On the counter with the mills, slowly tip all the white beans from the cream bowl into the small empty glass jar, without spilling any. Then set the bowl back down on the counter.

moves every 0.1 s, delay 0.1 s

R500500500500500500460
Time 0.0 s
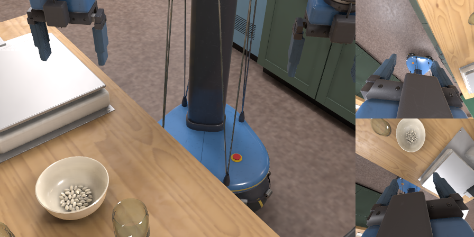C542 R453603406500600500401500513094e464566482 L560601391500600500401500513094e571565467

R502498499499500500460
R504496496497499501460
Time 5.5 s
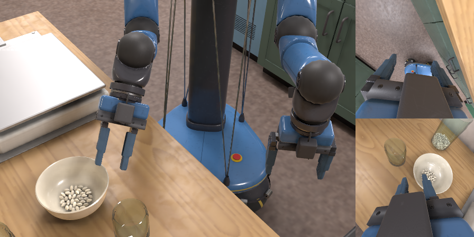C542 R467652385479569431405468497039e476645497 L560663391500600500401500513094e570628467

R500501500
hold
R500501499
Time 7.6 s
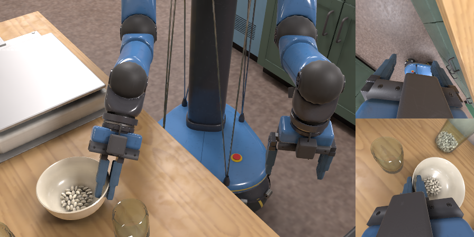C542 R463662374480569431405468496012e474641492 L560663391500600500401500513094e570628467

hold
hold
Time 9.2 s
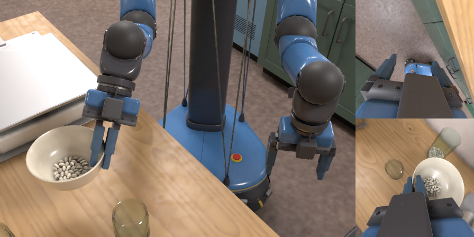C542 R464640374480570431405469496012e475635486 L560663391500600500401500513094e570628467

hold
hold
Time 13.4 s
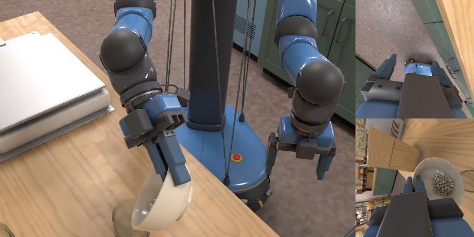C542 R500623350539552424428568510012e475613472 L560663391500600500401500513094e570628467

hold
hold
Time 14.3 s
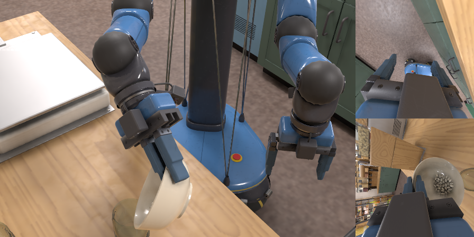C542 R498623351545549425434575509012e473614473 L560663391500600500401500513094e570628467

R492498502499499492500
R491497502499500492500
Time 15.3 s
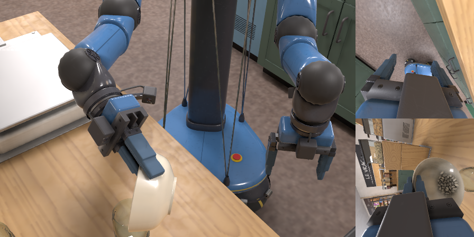C542 R490622352557532424456590505012e465618475 L560663391500600500401500513094e570628467

R495498501499500495500
R496498501500500496500
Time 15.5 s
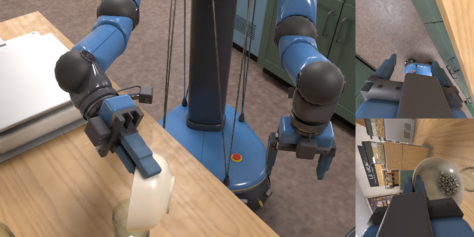C542 R489622353558529424460591504012e464619476 L560663391500600500401500513094e570628467

R496498501500500497500
R496498501499500496500
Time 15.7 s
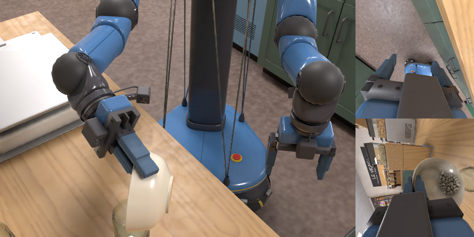C542 R488622353559528424462592504012e464619476 L560663391500600500401500513094e570628467

R497498502499500496500
R497498502500500497500
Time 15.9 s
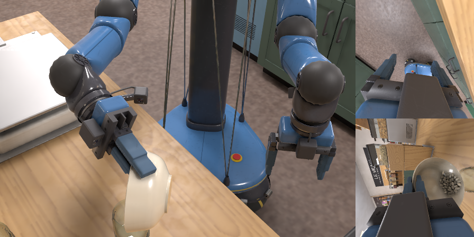C542 R487622353559525424465594504012e463619476 L560663391500600500401500513094e570628467

R497498501500500497500
R497498501499500497500
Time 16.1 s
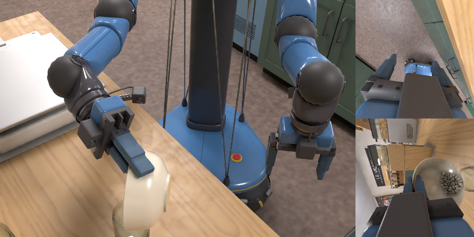C542 R487622353560524424467594504012e462619476 L560663391500600500401500513094e570628467

R497497501499500497500
R497498501500500497500
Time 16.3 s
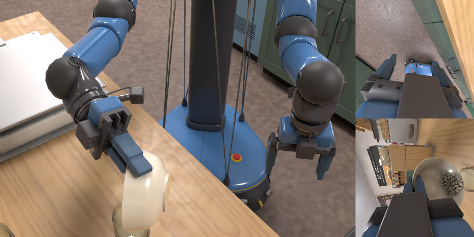C542 R486621353560523424469595503012e462620476 L560663391500600500401500513094e570628467

R497498501500500497500
R497498501499500497500
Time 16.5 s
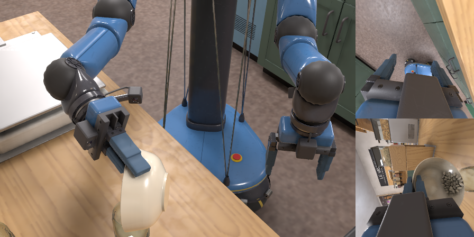C542 R485621353561521424471596503012e462620476 L560663391500600500401500513094e570628467

R497498501
R498498501500500498500
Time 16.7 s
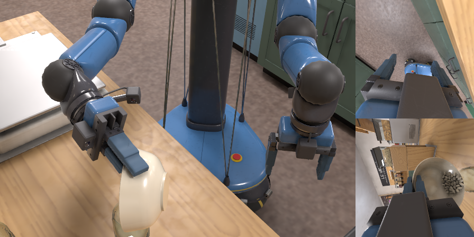C542 R485621353561520423472596503012e461620476 L560663391500600500401500513094e570628467

R498498501500500497500
R498498502
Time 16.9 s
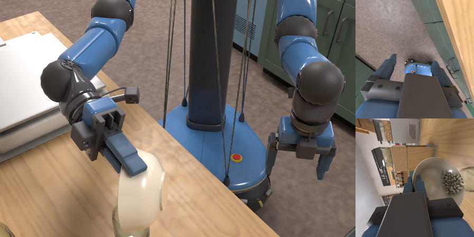C542 R484621353562519424474597503012e461620477 L560663391500600500401500513094e570628467

R498498502499500498500
R498498501499500497500
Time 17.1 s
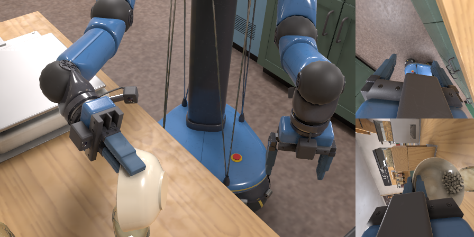C542 R484621353562518423475597502012e460620477 L560663391500600500401500513094e570628467

R498499501
R498498501500500498500
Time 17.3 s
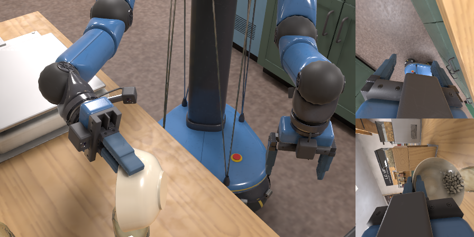C542 R483621353562516423477597502012e460620477 L560663391500600500401500513094e570628467

R498498501500500498500
R498499501499500498500
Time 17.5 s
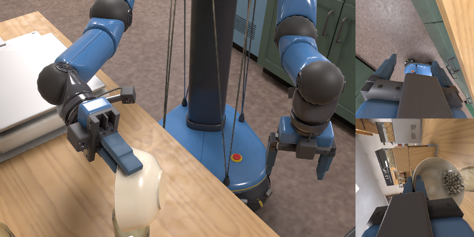C542 R483621353562516423478598502012e460620477 L560663391500600500401500513094e570628467

R498499501499500497500
R498499501500500497500
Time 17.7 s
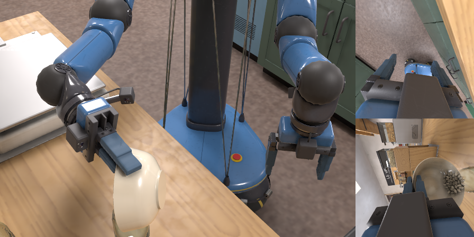C542 R482621353563514423480598502012e460620477 L560663391500600500401500513094e570628467

R498498501500500498500
R498498501500500498500
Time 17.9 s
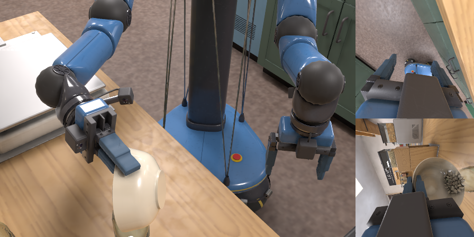C542 R482621353563513423482598502012e459620477 L560663391500600500401500513094e570628467

R498498501500500498500
R498498501499500498500
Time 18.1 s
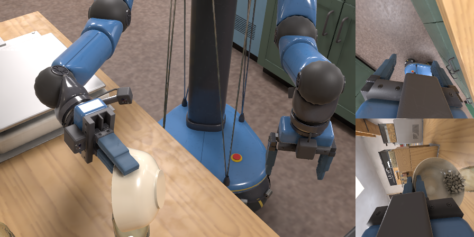C542 R481621354563512423483599502012e459620477 L560663391500600500401500513094e570628467

R498498501499500497500
R498499501
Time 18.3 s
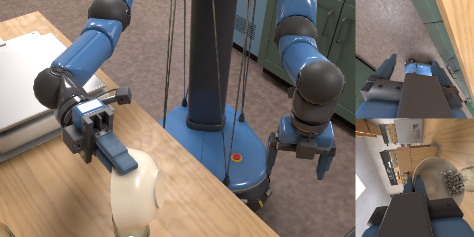C542 R481621354563511423485599501012e459620477 L560663391500600500401500513094e570628467

R498499501500500498500
R498499502500500497500
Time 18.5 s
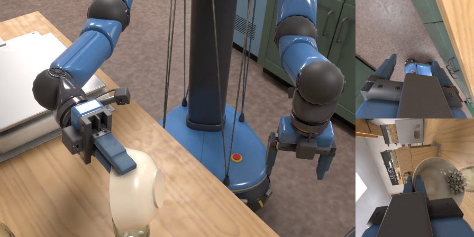C542 R480621354563510423486599501012e458620477 L560663391500600500401500513094e570628467

R498498501
R498498501499500498500
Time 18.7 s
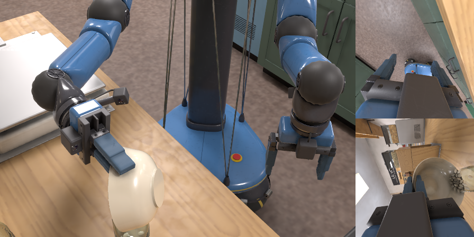C542 R480621354563509423488599501012e458620477 L560663391500600500401500513094e570628467

R499498501499500497500
R498500501
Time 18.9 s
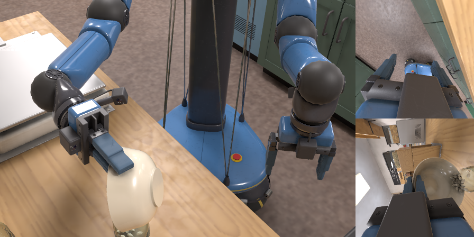C542 R480621354564507423490599501012e458620477 L560663391500600500401500513094e570628467

R498499501500500498500
R498498501500500497500
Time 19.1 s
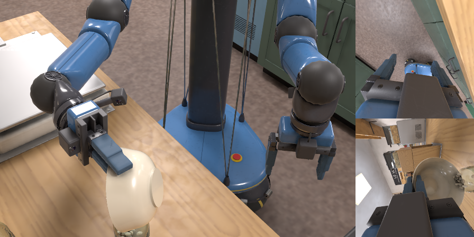C542 R479621354564506423491600501012e458620477 L560663391500600500401500513094e570628467

R498498501499500497500
R498499501499500498500
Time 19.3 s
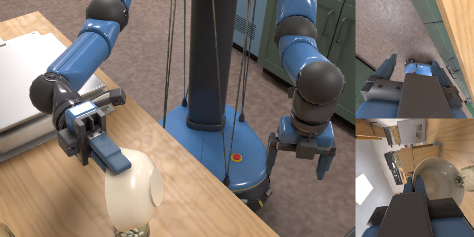C542 R479621354564505423493600500012e457620477 L560663391500600500401500513094e570628467

R498499501500500498500
R498498501500500497500
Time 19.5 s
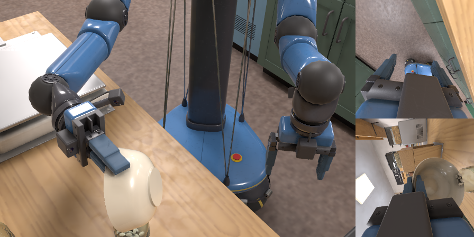C542 R478621354564504423494600500012e457620477 L560663391500600500401500513094e570628467

R498498501
R497499501499500498500
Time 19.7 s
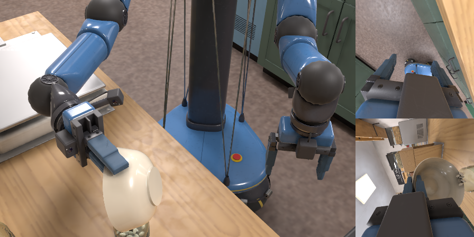C542 R478621354564503423496600500012e457620478 L560663391500600500401500513094e570628467

R497499502499500497500
R497499502500500496500
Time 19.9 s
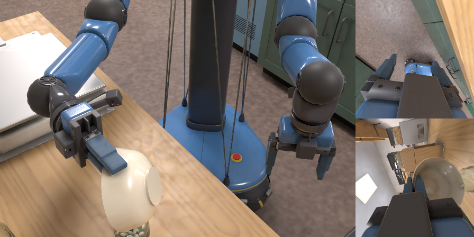C542 R477621354564501423498600499012e457620478 L560663391500600500401500513094e570628467

R497499501500500496500
R496499501499500497500
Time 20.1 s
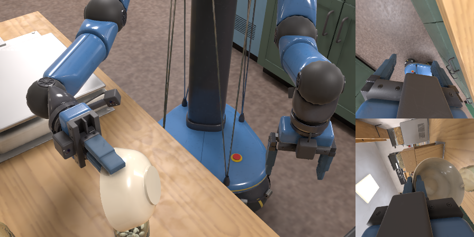C542 R476621354564499423501600500012e456620478 L560663391500600500401500513094e570628467

R496499501499500497500
R497499501500500496500
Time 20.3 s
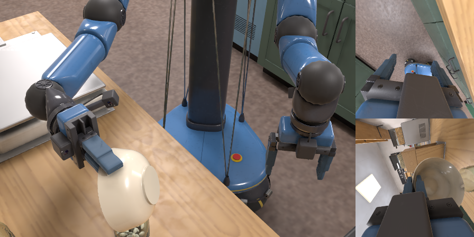C542 R475621354564497423503600499012e456620478 L560663391500600500401500513094e570628467

R497499501500500496500
R497499501499500497500
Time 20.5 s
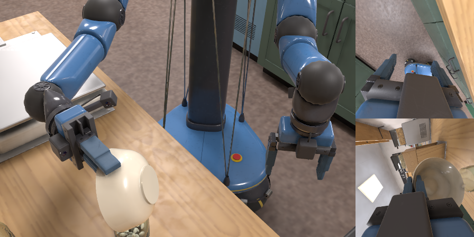C542 R475621354564496423505600499012e455620478 L560663391500600500401500513094e570628467

R497499501499500497500
R497499501499500497500
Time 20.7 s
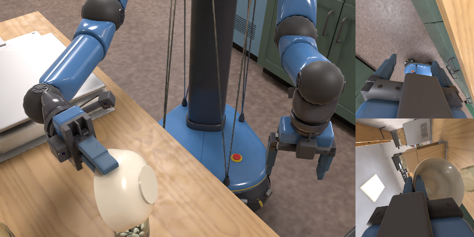C542 R474621355564494423507600498012e455619477 L560663391500600500401500513094e570628467

R498499501500500497500
hold
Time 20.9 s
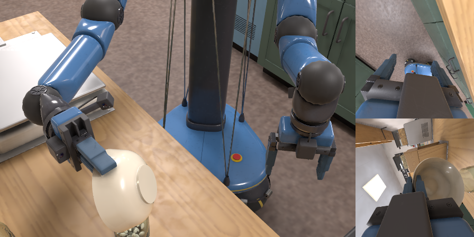C542 R473621355564493423509600498012e455619477 L560663391500600500401500513094e570628467

hold
R503497501500500502500
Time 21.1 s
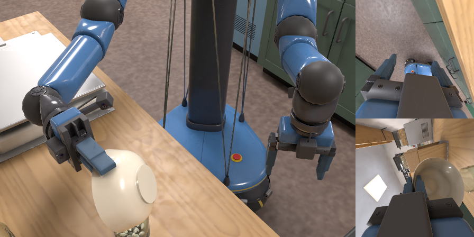C542 R473622355564493423510600498012e455619477 L560663391500600500401500513094e570628467

R506496501500500504500
R511495500501500508500
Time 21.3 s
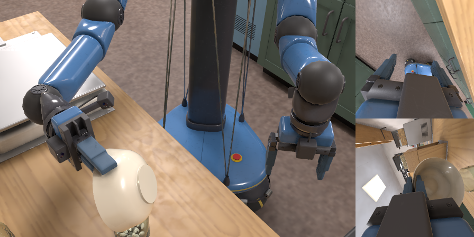C542 R474621355564495423506600499012e455620478 L560663391500600500401500513094e570628467

R516494499501500513500
R519493498502500516500
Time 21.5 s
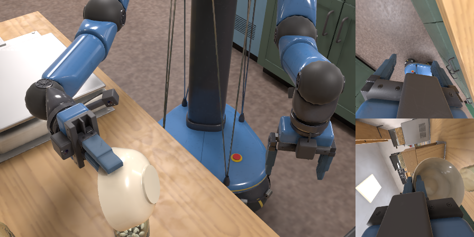C542 R478620354564502423496600500012e457620478 L560663391500600500401500513094e570628467

R520494498502500517500
R522495499502500517500
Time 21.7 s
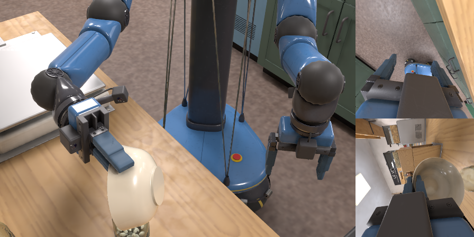C542 R482619353563513423482598502012e459620477 L560663391500600500401500513094e570628467

R522497499502500517500
R521498498502500518500
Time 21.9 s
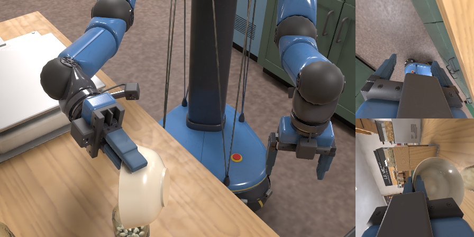C542 R487619353560523424469595504012e463619476 L560663391500600500401500513094e570628467

R520500498502500518500
R521502498502500517500
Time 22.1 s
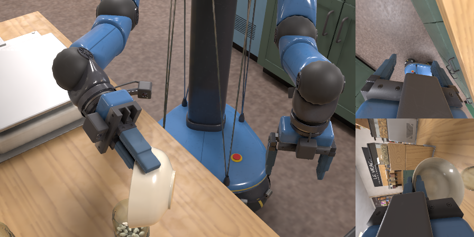C542 R492619352556532424456589505012e466618475 L560663391500600500401500513094e570628467

R521503498502500517500
R519504499502500518500
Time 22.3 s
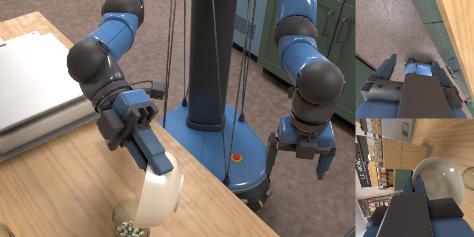C542 R496620352552541425444583507012e470616473 L560663391500600500401500513094e570628467

R518505499502500518500
R518507499502500518500
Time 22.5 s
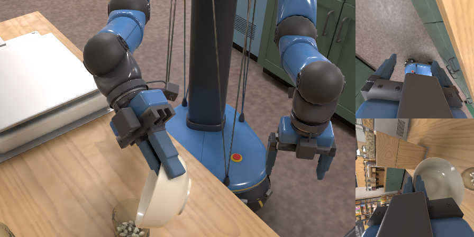C542 R500622351545549426433574508012e474613472 L560663391500600500401500513094e570628467

R517508499502500518500
R516509499503500518500
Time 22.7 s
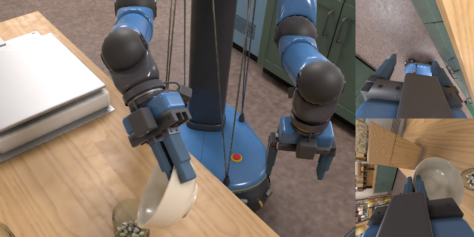C542 R504624351538556426423564509012e478611471 L560663391500600500401500513094e570628467

R515509499503500518500
R513511500502500518500
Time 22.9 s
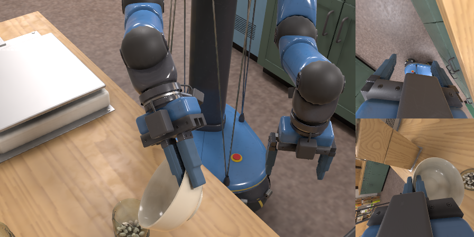C542 R507626350529563428415552511012e482607470 L560663391500600500401500513094e570628467

R510512501502500518500
R501510504502499518500
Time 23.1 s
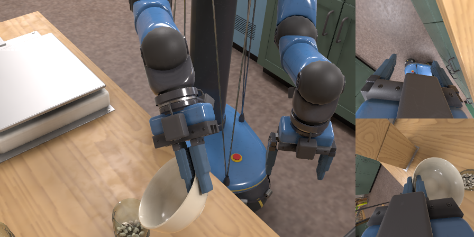C542 R510629350520567429409539511012e486605470 L560663391500600500401500513094e570628467

R489509509502498518500
R474507516501497517500
